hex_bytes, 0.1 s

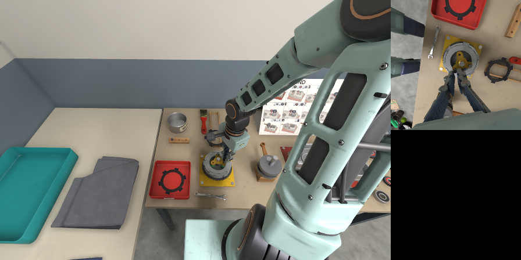R 129 614 357, 0 100 0, -49 0 87, 9. Base. Camera 752, 0 77 63, 100 0 0

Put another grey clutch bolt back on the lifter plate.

7FF801826800800800F60800800800
